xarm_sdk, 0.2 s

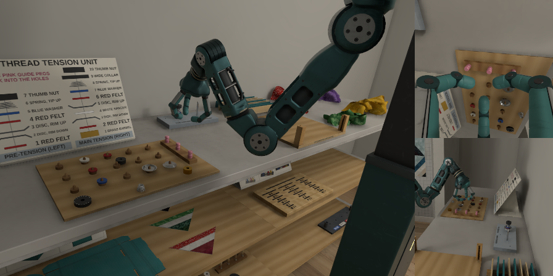R 460 180 126, 20 9 -97, -86 49 -13, 33, tips 0 -25 136, 21 12 137, -22 12 136. Base. Camera -267 725 431, 69 -62 -37, -63 -77 9
arm.set_servo_cartesian([460.1, 180.1, 125.6, -172.3, 10.4, -118.1])
arm.set_gripper_position(191)
arm.move_thumb(0.0, -25.0, 136.4)
arm.move_index(21.4, 12.4, 136.6)
arm.move_middle(-21.6, 12.5, 136.4)
base.move(0.0, 0.0, 0.0)

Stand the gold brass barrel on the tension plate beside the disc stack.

arm.set_servo_cartesian([410.4, 210.0, 125.4, -171.9, 11.4, -110.8])
arm.set_gripper_position(190)
arm.move_thumb(0.0, -24.5, 135.8)
arm.move_index(21.1, 12.0, 135.8)
arm.move_middle(-21.8, 12.2, 136.5)
